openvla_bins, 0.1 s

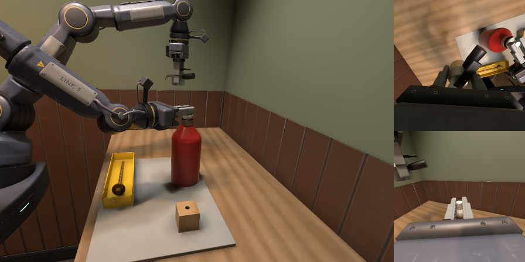R -26 -65 656, 76 -17 63, 65 28 -71, 12. L -66 -189 787, -6 94 33, -14 32 -94, 47. Base. Camera 412, 6 -94 -33

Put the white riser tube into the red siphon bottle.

128 129 128 128 128 128 18 128 128 128 128 128 128 86 128 128 128
